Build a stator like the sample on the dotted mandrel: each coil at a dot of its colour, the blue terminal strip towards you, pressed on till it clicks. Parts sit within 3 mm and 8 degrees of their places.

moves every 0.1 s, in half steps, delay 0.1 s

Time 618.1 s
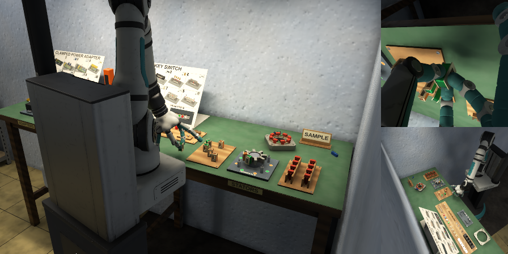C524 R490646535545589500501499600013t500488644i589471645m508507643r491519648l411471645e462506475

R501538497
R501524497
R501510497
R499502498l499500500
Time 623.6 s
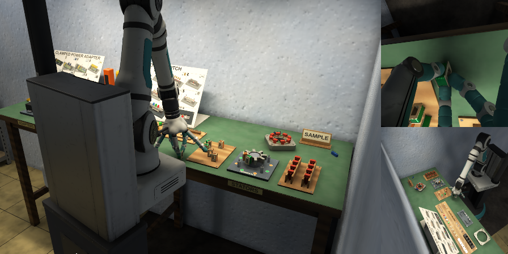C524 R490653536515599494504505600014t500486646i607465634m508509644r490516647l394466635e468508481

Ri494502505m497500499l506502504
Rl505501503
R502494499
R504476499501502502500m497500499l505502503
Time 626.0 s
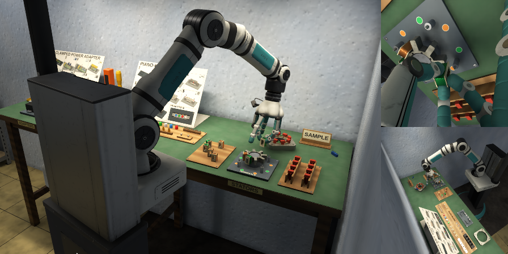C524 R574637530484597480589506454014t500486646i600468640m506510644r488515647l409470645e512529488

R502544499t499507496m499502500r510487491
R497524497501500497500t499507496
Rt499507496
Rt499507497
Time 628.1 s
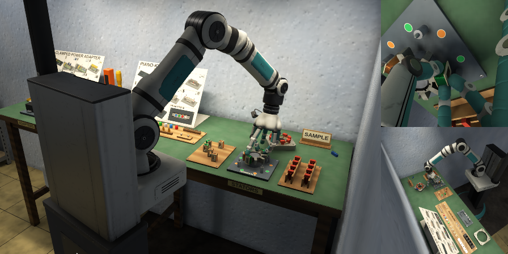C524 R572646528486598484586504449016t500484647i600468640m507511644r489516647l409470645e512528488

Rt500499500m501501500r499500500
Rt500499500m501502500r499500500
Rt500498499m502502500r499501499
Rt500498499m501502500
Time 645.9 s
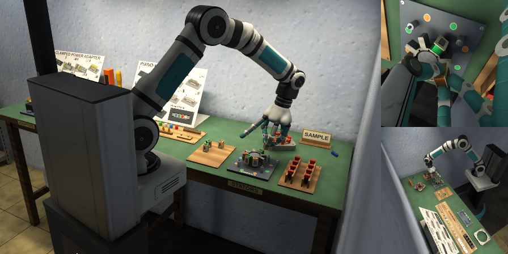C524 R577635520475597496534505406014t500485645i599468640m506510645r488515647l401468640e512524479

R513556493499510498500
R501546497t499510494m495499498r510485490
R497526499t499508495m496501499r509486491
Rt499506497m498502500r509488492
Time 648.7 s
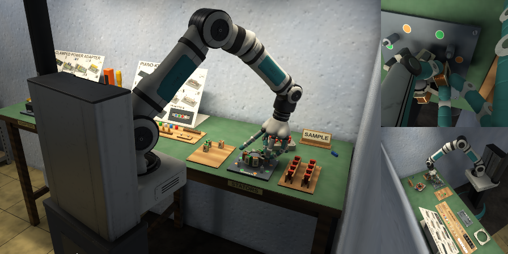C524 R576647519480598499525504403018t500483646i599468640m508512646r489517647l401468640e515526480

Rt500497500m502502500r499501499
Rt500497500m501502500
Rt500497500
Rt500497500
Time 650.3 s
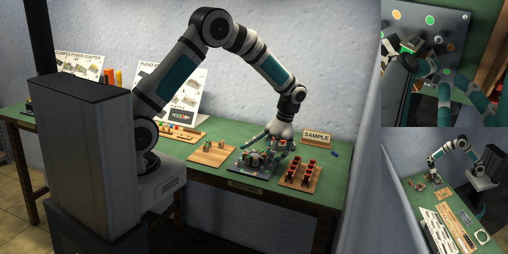C524 R577645514480598499525504403025t500480646i612463630m512517647r488516646l391464633e515525477

Rl496499496
Rt500498501l496499496
hold
R497494499t500496501m501501500r500501500
R504484499
R504472501500498500500
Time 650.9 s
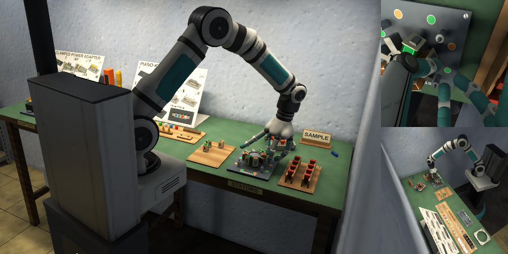C524 R577644514480598499525504403026t500478647i612463629m512517647r488517646l391465633e514525477

R498462505500494500500t500501500
R478466522500482500500t500501500
R455480546500466500500
R437496562501454497500
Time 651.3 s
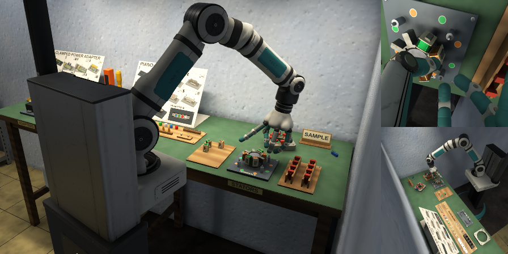C524 R575637517480598497534504406027t500478647i612463629m513518647r488517646l391465633e511523477

R428504572501448497500
R420510575502444499500
R421512576502442499500
R423512576504444499500
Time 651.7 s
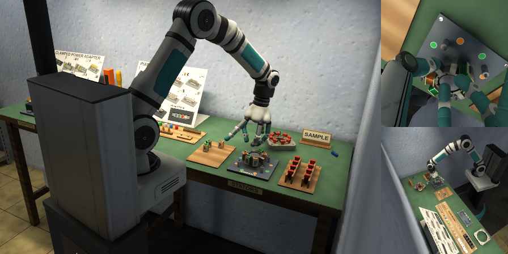C524 R559639533484598491568504427027t500478647i612463629m513518647r488517646l391465633e504521484

R423510576504444499500
R424510573504444501500
R426510573503446501500
R438510560503456501500
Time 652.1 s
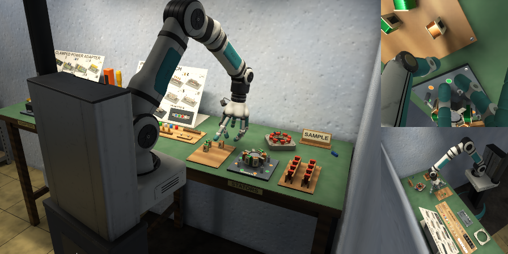C524 R543642549490599487592505462027t500478647i612463629m513518647r488517646l391465633e497521492

R457510541502470499500
R478506521502484499500
R492502507503494501500
hold
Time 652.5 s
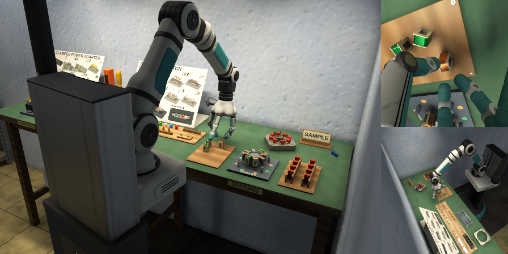C524 R535644557493599486598505481027t500478647i612463629m513518647r488517646l391465633e493522497

hold
R501498496500500500500
R501506496
R502522495
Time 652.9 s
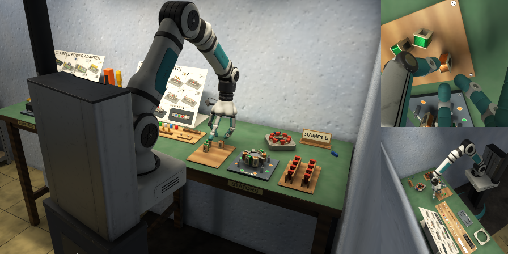C524 R535644557492599486598505481027t500478647i612463629m513518647r488517646l391465633e493523497

R502532495500502500500
R502532495
R501522496
hold
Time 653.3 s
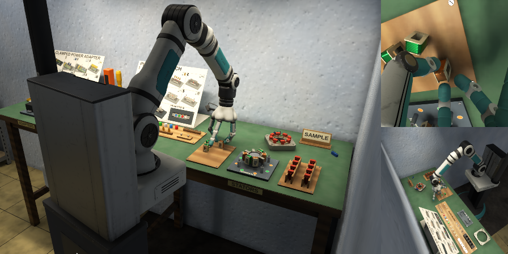C524 R535650557492599486598505480027t500478647i612463629m513518647r488517646l391465633e495525499

R499502498
hold
Rt500504500m498497500r501498501
Rt500506500m497496500r502497501
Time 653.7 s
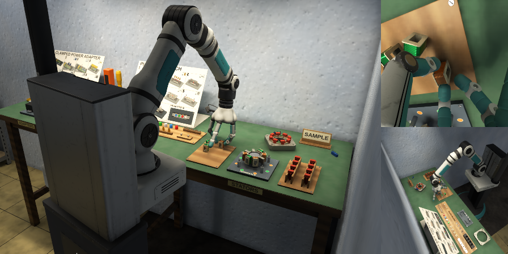C524 R535651557492599486598505480027t500478647i612463629m513518647r488517646l391465633e495525500

Rm497496500r503496500
Rt500506500m497495500r504495500
Rt500503498m498498498r502497498
Rt500508495i496501503m496495496r504493495l498499498
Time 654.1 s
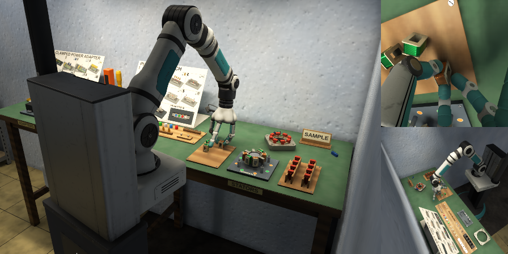C524 R535651557492599486598505480018t500483648i612463629m510513647r489515648l391465633e495525500

R501498497t500513492i494502505m494492494r507489493l502501501
Ri494502505m495493495r507489493l505502504
Rt500512493i494502505l505502504
Rt500507496i494502505m498499499r506490494l504501503
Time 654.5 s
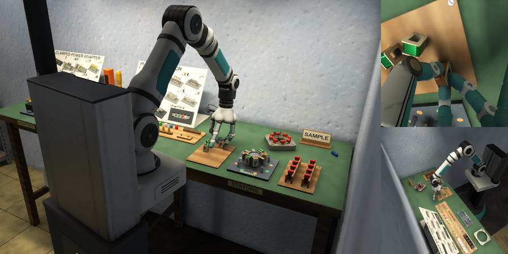C524 R535651557492599486598505480014t500485646i607465634m508509644r489515647l397467638e495525500

Ri494502504m498500499
Ri494502504
Ri494502504m497500499
Ri494502504l499500499
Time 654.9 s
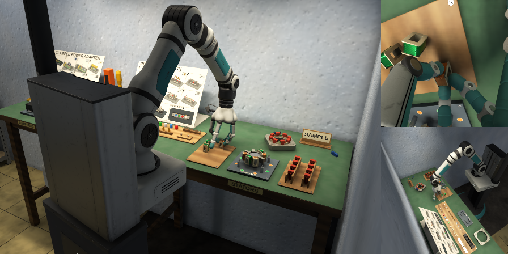C524 R535651557492599486598505480015t500485646i600467639m508510644r489515647l401468641e495525500

Ri493502504
R501498496i493502504m497500499l499500499
hold
Ri496502502
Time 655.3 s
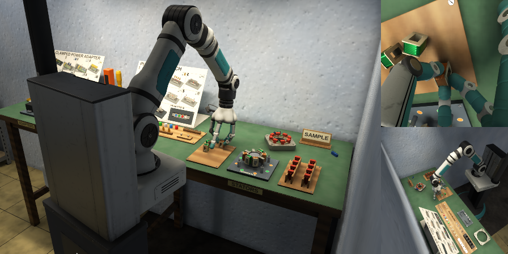C524 R535651557492599486598505480015t500485646i593470643m508510644r489515647l404469643e495525500

hold
hold
R504480494500498500500
R511462490498494501500m496501499r506489493
R534454475496484501500
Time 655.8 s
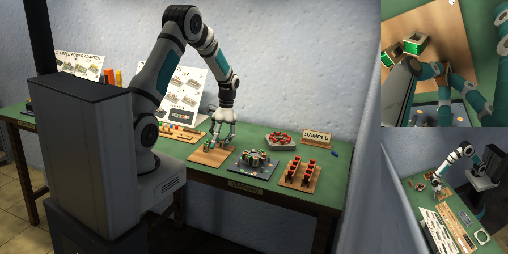C524 R535650556492599486598505481015t500485646i589471645m508510644r489515647l405469643e495525499

R556458459496472499500
R571464448494464500500r507488493
R577468441492460501500t500509495m496499499r508487492
R581472440491460499500t500510494m496498498r509486491
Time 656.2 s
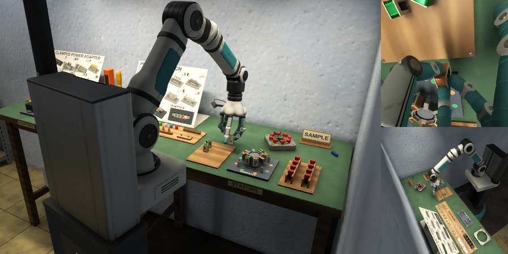C524 R548641547496598481600505503015t500485646i589471645m507511644r488515647l405469643e498522493

R576478444491462499500m495498498
R557504457493470498500r510486491
R536532470495482498500
R516544486497492499500
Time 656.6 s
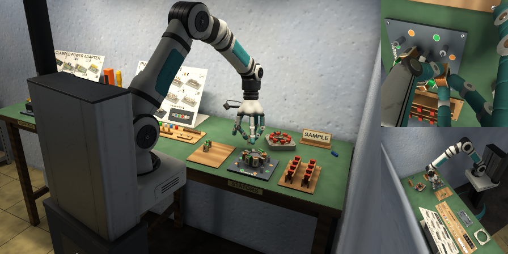C524 R562639537501597475596506527014t500486645i589471645m506510644r488515647l405469643e502524491

R505542496t499506497i499500500m498501500r508488493
R499526498
hold
Rt499506497m498501500
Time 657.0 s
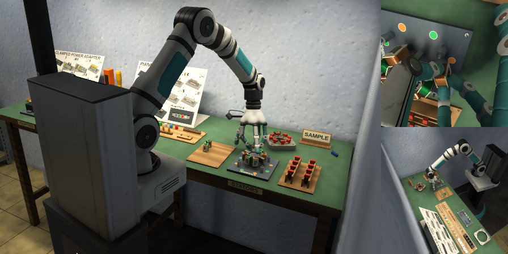C524 R564647536502597475595506529015t500485646i588471645m507511644r488515647l405469643e504526493

hold
R499498498500498500500
R497498492502496499500
R496500489502496499500
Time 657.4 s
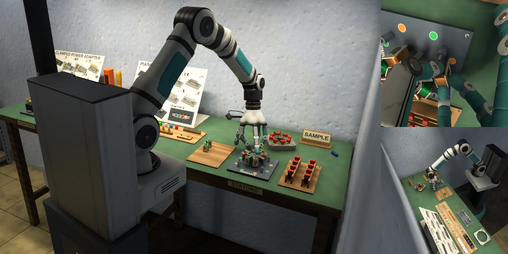C524 R564647536502597475595506530015t500485646i588471645m507511645r489515647l405469643e504526493

R498498488502496499500t499507496i501500500r509488492
R499496490504498499500
R498496488504500499500
R499498485506500500500
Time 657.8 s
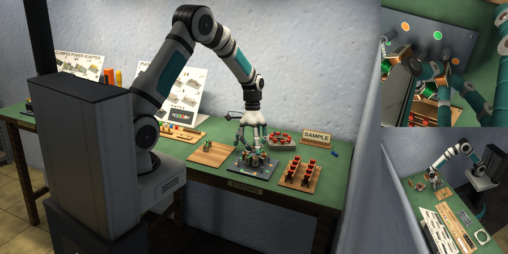C524 R563647534504597477595504532015t500485646i589471645m507511645r489515647l405469643e503524491

R499498490
hold
hold
hold
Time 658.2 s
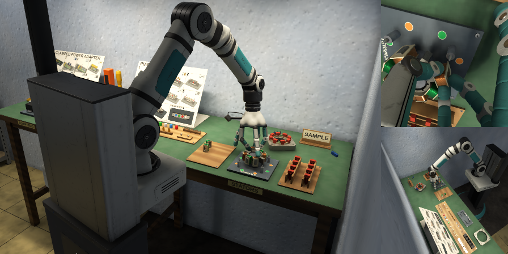C524 R563647532504598479595503532015t500485646i589471645m507511645r489515647l405469643e502523490

hold
Rt500503498m499500500r505494496l498499499
Rt500501500m500499500r500499500l499500500
Rt500499500m500501500r500501500
Rm500501500r499501500
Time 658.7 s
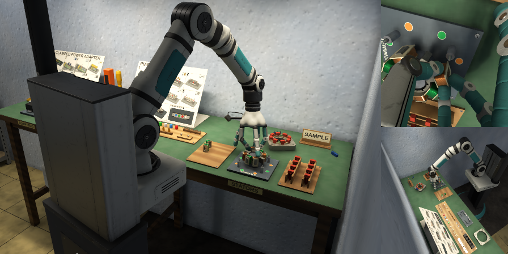C524 R563647533504598479595503532016t500484646i589471645m507511645r489515647l404469643e502523490

Rt500499500m501502500
Rt500498500i502499499m501502500r499501500l498499499
Rt500497500i504499498m502503500r499501499l496498497
hold
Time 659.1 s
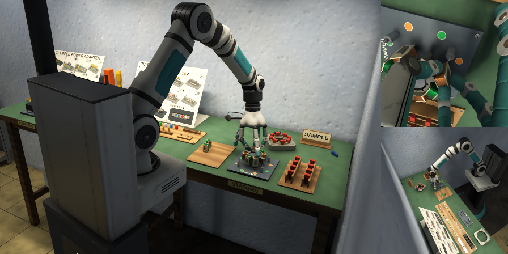C524 R563647533504598479595503532020t500482646i590471645m508513645r488517647l405470643e502523490

Rt500499500l497499498
Rl499500500
R502496506l499500500
R504494522
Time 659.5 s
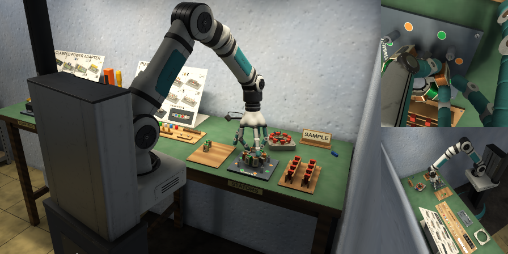C524 R563647533504598479595503532023t500481646i593470643m510515645r487518646l401468641e502523490

R508494529t500499500i509497495m501501501l494498496
R514496523i512496492m502501501r501499500l493498494
R519496510i512496492l492497494
R522498501i511496492m502501501l492497493
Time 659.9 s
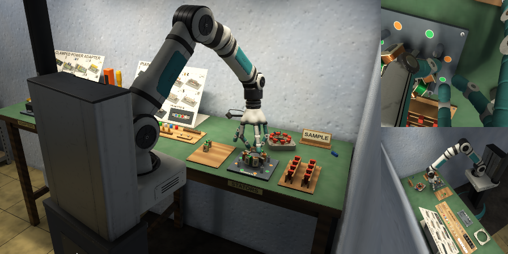C524 R565646538504598479595504532024t500480646i599468640m510515646r487518646l398467639e504525492

R518498491i508497493l492497493
R510498481i506498495l495498495
R503496478i503499497m500501500l494498494
R500492481i502499498m500501500
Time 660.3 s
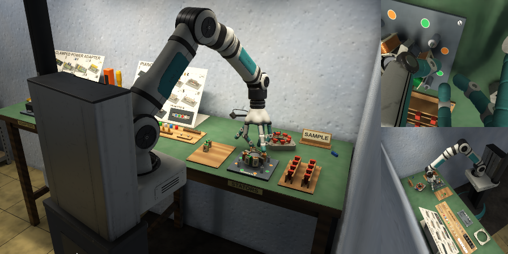C524 R569646536503598479595504532025t500480646i609465633m512516646r488517646l392465634e505526491

R500492487i504499496l496499496
Rl496499496
Rt500498501
Rl496499496
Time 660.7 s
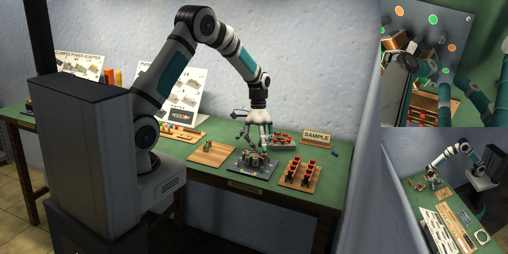C524 R569645534504598479595503532025t500480646i610465632m512517646r488517646l392465633e505525491

hold
R500494500t500496501m501501500r499501500
R500484506t500496501
R493476511500502500500
R482472509500504500500t500501500
R459480510502510499500t500501500
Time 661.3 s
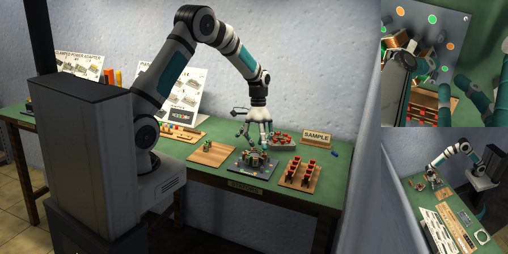C524 R568642536503598479595504532028t500477647i610465632m513518646r487518646l392465633e504524491

R429494516503516501500
R406506522503520501500l494498494
R397508526504522501500
R394506524505522502500l496499496
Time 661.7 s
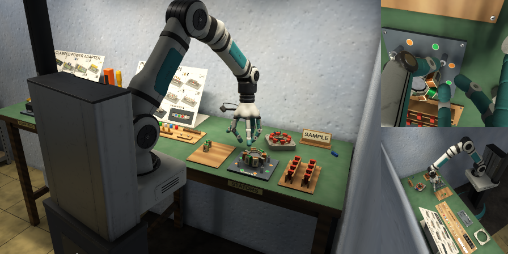C524 R554641539501598480598503522028t500478647i610465632m513518646r487518646l391465633e498520490

R396506524505524502500l496499496
R399508525505524502500
R400508524503522503500
R416506519503518503500
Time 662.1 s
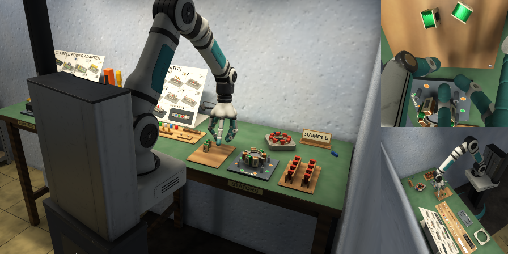C524 R532642545498599483600503505028t500478647i610465632m513518646r487518646l390465632e489517490

R443506512503512501500
R468504507503508501500
hold
hold
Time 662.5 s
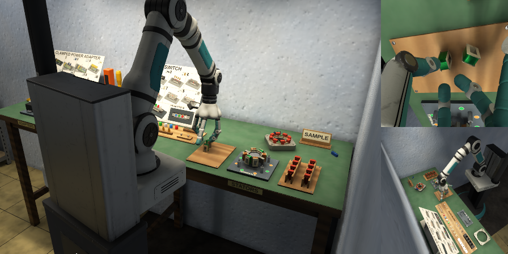C524 R518644549495599485600504494028t500478647i610465632m513518646r487518646l390465632e484515491

R501498496
hold
R501506497
R501522497501500502500
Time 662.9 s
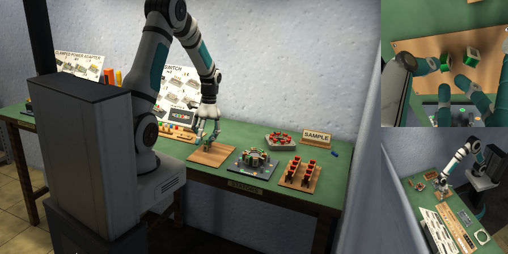C524 R518644549495599485600504494028t500478647i610465632m513518646r487518646l390465632e484515491

R501532497
R501532497
R501522496
hold
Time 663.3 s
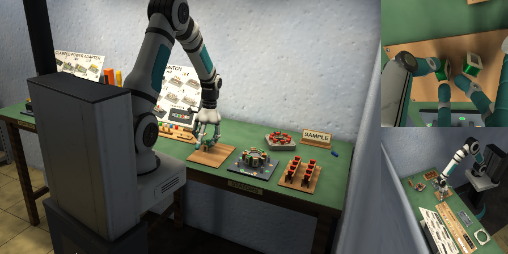C524 R518651549494599485600505494028t500478647i610465632m513518646r487518646l390465632e486518494

R499500498
hold
Rt500504500i503499497m498497500r502498500l497499497
Rt500505500m497496500r503497500
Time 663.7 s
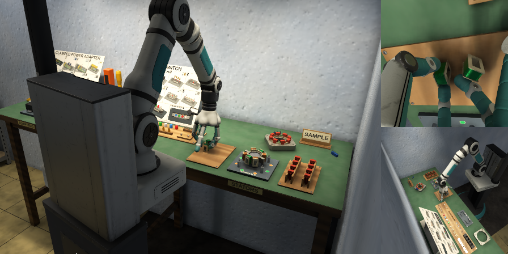C524 R518651549494599486600505494028t500478647i610465632m513518646r487518646l390465632e486518494

Rt500505500
Rt500505500m497496500r503496500
Rt500501500m497496500r503496500
Rt500505497i502499498m498497498r502496498l498499498
